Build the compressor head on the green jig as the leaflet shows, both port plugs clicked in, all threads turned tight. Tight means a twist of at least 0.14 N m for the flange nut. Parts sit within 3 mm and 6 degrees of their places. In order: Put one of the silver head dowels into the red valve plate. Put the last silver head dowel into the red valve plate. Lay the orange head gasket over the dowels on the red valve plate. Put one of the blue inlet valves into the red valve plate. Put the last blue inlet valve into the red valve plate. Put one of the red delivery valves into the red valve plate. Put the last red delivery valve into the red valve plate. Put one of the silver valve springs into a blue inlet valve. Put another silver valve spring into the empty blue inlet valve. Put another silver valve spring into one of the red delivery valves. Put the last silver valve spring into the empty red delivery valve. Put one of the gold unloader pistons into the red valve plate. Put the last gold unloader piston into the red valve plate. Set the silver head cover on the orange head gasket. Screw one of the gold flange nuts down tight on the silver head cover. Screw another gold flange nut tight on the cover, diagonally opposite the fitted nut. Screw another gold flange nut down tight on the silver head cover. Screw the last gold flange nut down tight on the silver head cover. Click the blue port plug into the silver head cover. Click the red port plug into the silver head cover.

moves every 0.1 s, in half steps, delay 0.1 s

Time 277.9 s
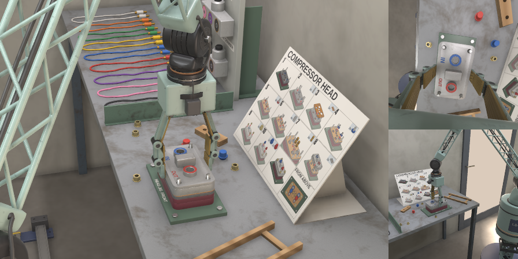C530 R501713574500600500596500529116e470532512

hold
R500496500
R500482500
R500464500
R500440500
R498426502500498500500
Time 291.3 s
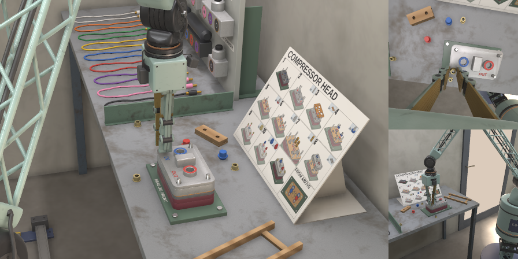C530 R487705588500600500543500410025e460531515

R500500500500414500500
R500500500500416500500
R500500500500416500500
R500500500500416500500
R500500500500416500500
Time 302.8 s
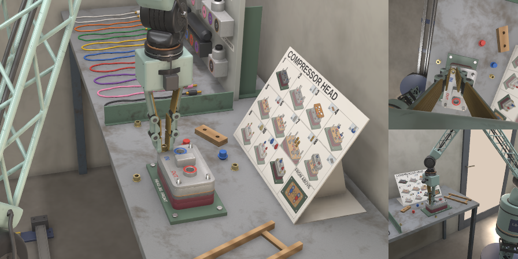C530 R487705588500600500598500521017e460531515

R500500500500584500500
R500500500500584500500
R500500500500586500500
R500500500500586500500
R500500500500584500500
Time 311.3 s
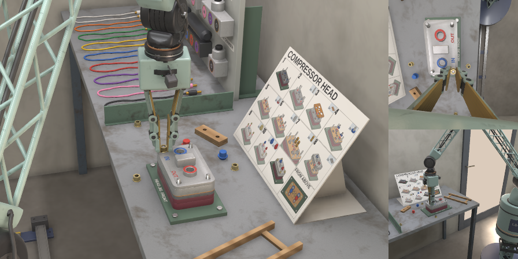C530 R487705588500600500400500499017e460532516

hold
R500500500500500500500
R500500500500472500500
R500500500500446500500
R500500500500428500500
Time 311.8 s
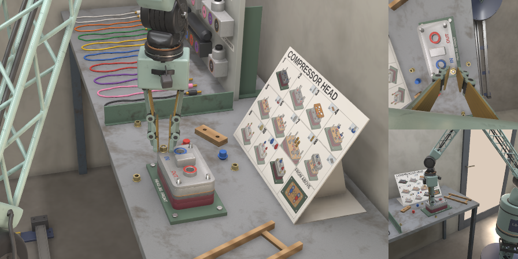C530 R487705588500600500400500490025e460532516

R500500500500418500500
R500500500500416500500
R500500500500414500500
R500500500500414500500
R500500500500414500500
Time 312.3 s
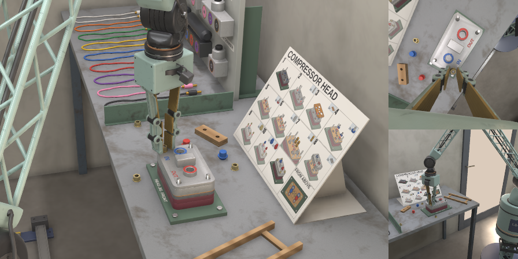C530 R487705588500600500435500424025e460532516

R500500500500416500500
R500500500500416500500
R498500500500416500500
R498500500500414500500
R500500500500414500500
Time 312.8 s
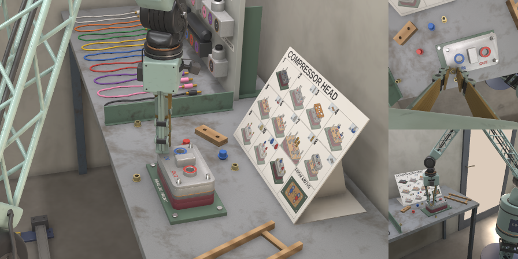C530 R487705588500600500506500400025e460532516

R502500500500416500500
R500500500500416500500
R500500500500416500500
R500500500500416500500
R500500500500414500500
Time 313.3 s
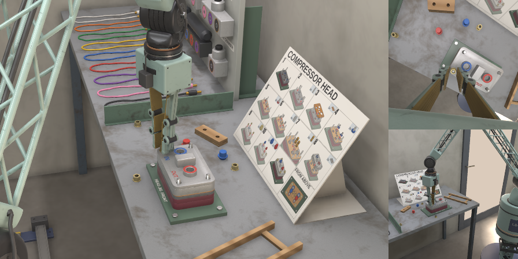C530 R487705588500600500574500432025e460532516

R500500500500414500500
R500500500500416500500
R500500500500416500500
R500500500500416500500
R500500500500414500500
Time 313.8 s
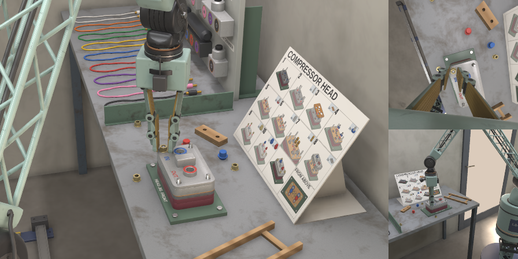C530 R487705588500600500600500503025e460532516

R500500500500414500500
R500500500500416500500
R500500500500416500500
R500500500500416500500
R500500500500416500500
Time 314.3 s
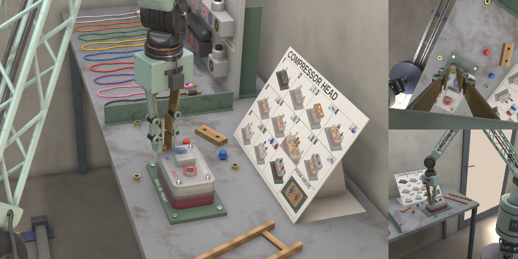C530 R487705588500600500569500572025e460532516

R500500500500416500500
R500500500500414500500
R500500500500414500500
R500500500500416500500
R500500500500416500500
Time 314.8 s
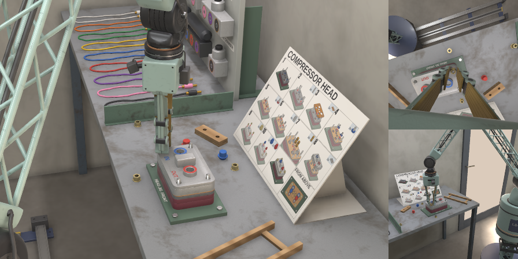C530 R487705588500600500499500600025e460532516

R500500500500428500500
R500500500500450500486
R500500500500478500500
R500500500500500500500
R500500500500528500500
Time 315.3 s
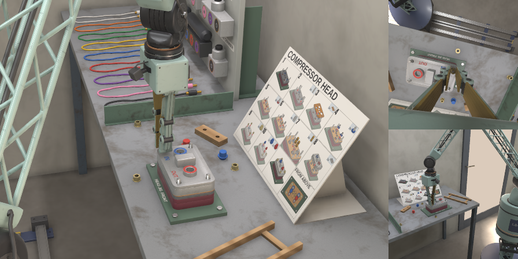C530 R487705588500600500463500593016e460532516

R500500500500554500500
R500500500500572500493
R500500500500580500500
R500500500500582500500
R500500500500584500500
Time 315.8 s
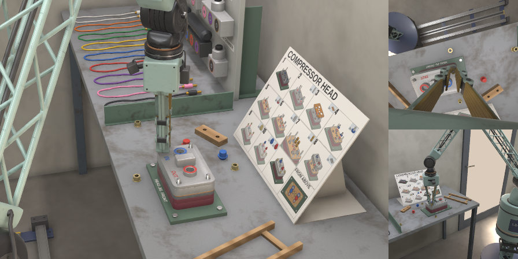C530 R487705588500600500524500597016e460532516

R500500500500584500500
R500500500500582500500
R500500500500582500500
R500500500500582500500
R500500500500584500500
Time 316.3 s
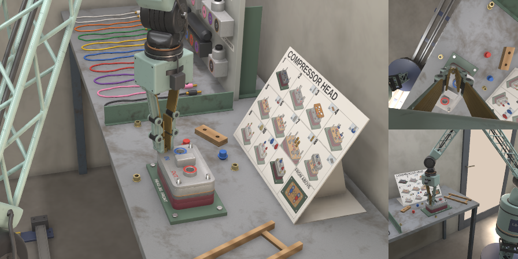C530 R487705588500600500584500554016e460532516

R500500500500584500500
R500500500500582500500
R500500500500582500500
R500500500500584500500
R500500500500584500500
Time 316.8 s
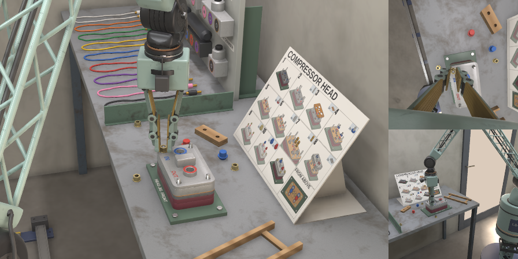C530 R487705588500600500598500482016e460532516

R500500500500582500500
R500500500500582500500
R500500500500582500500
R500500500500582500500
R500500500500584500500
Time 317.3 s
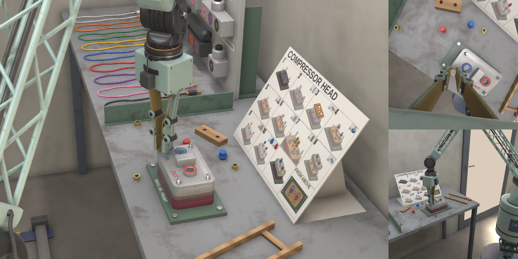C530 R487705588500600500559500420016e460532516

R500500500500584500500
R500500500500584500500
R500500500500582500500
R500500500500582500500
R500500500500582500500
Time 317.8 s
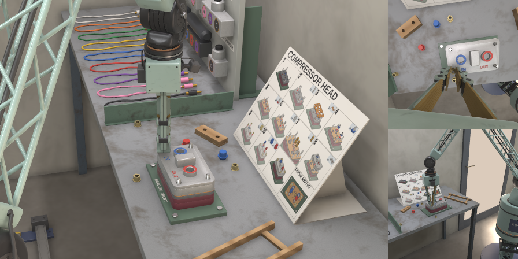C530 R487706588500600500488500401016e460532516

R500500500500584500500
R500500500500566500500
R500500500500532500500
R500500500500508500500
hold
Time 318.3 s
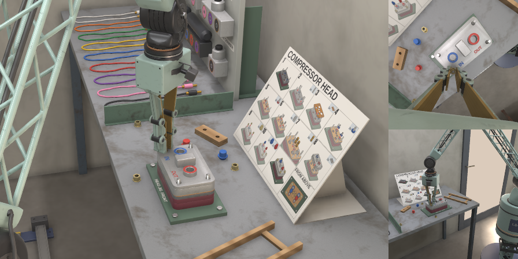C530 R487706588500600500446500416016e460532516

hold
R500500500500534500500
R500500500500568500500
R500500500500584500500
R500500500500584500500
R500500500500586500500
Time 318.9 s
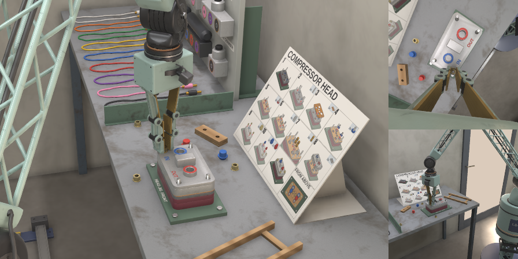C530 R487706588500600500414500449016e460532516

R500500500500586500500
R500500500500586500500
R500500500500568500500
R500500500500536500500
R500500500500512500500
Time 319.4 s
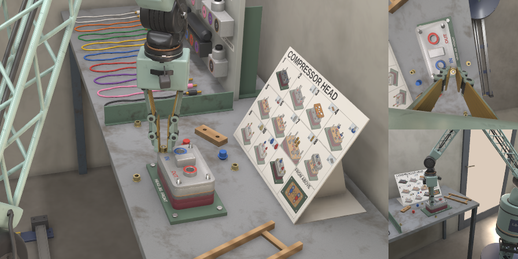C530 R487706588500600500401500513018e460532516

hold
hold
R500500500500502500510
R500500500500502500507
hold
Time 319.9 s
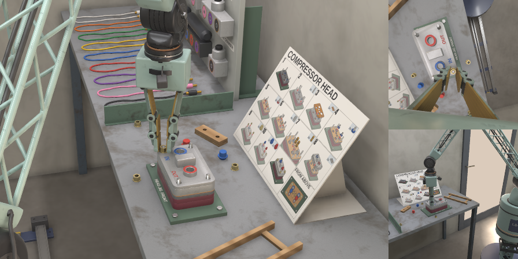C530 R487706588500600500401500515027e460532516

hold
R500492500
R500478500
R506466501500492500500
R518464504500478500500
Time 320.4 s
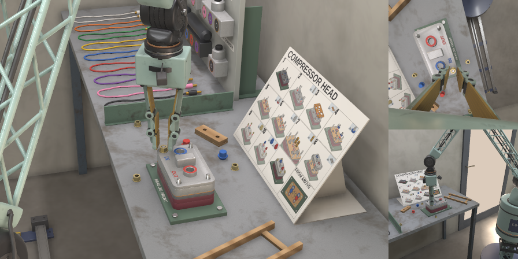C530 R488702588500600500401500514025e460530514

R529474508500458500512
R537488509500440500500
R539498509500426500500
R539502509500422500500
R539504509500420500500
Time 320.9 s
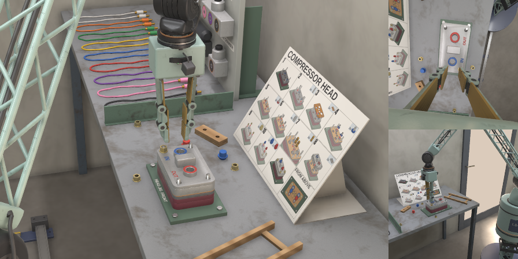C530 R497698590500600500408500460037e464531513

R541506509500422500500
R541506509500422498500
R539506509500420498500
R539506509502420498500
R539510509502422500500
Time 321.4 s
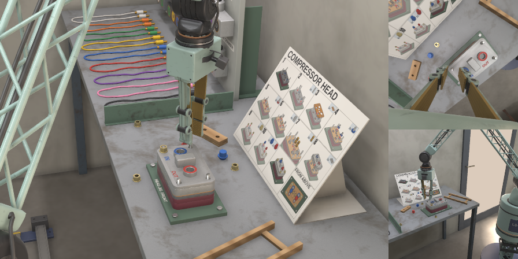C530 R507700593500600500457499410037e470535515

R539510509500422500500
R539510509500420498500
R539510507500420498500
R539510507502422498500
R537512509502422498500
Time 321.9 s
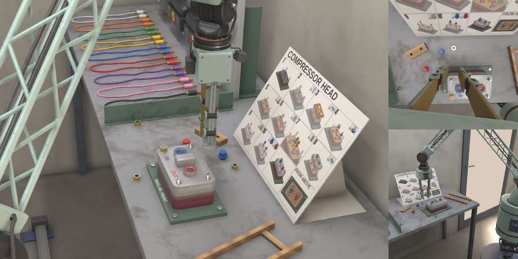C530 R517702595500600500527500404037e476539518

R537514509500422498500
R537514509500422498500
R537516509500422500500
R537516509502422500500
R535520509502420498500
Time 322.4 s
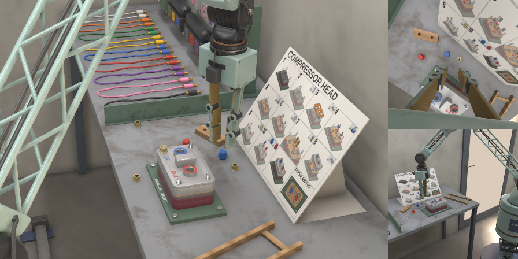C530 R527706598499600500584500445037e483545520

R535524509502418498500
R531526506500426498500
R528534506500438498500
R516532504500460498500
R506526503502482498500
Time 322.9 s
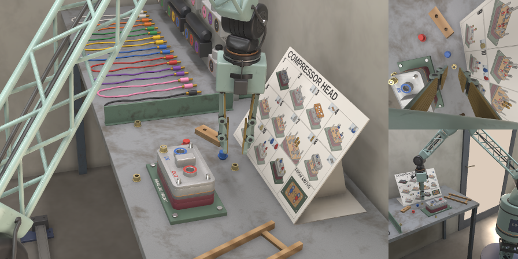C530 R534713599500600499600500501037e488551524

R502518500
hold
hold
hold
hold
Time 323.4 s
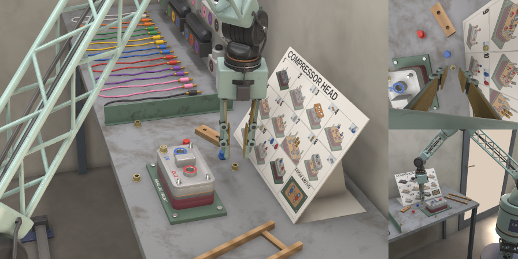C530 R534716599500600500600500503037e489552524

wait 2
R498510502
R498522502500498500500
R500536500
R500540500500498500500
R500536500
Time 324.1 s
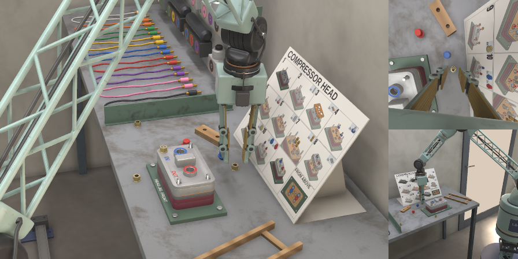C530 R534722599500600500600500504037e490555527

R500524500
R500510500500500500500
R500504500
hold
R500500500500500500477
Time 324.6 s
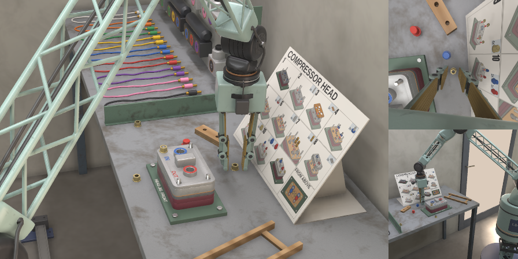C530 R534725599500600500600500504037e491558528

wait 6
R500500500500500500497
hold
hold
hold
hold
R500486500
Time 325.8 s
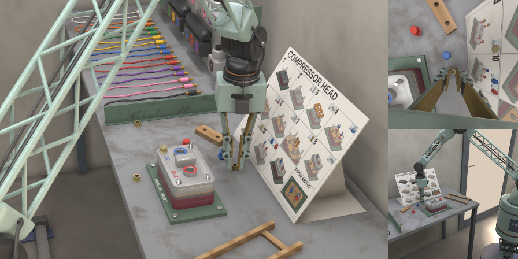C530 R534725599500600500600500504017e491558528

R498468498500494500500
R495450491500468500500
R492442485500440500500
R489442474500424500500
R484444466500420500500
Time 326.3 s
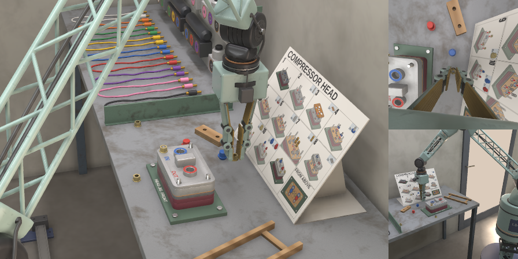C530 R533713596500600501592499540017e487549522

R479454457498420502500
R476460453498420502500
R476468449498420502500
R475472444498420500500
R473476444498420500500
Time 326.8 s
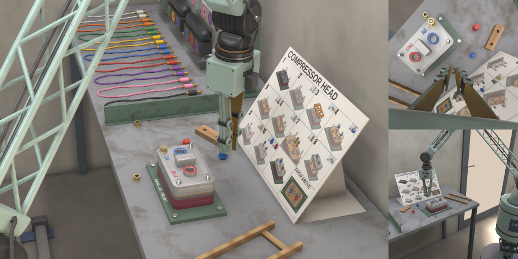C530 R527704584500600501542499591017e482537511

R471476442498420502500
R473480442496422501500
R473484442496422501500
R471488442498420502500
R471492440498422502500
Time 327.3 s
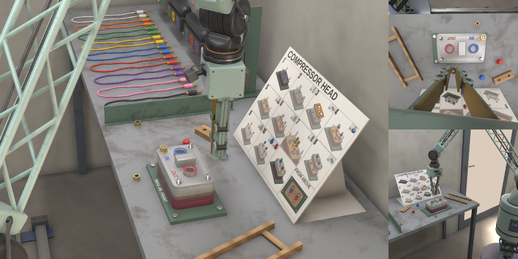C530 R519699569500600501471499596017e477527501

R475498446498436500500
R478506455496454499500
R487514474496476501500
R495516489
R500512500
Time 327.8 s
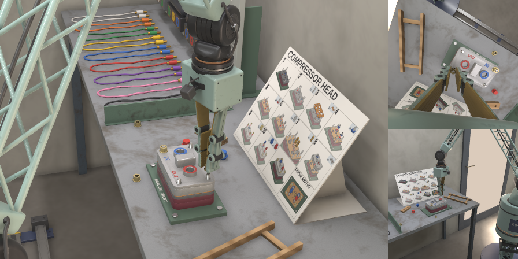C530 R515700559500600500439500579017e475524497

hold
hold
R500500500
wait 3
R500502500
R500504500
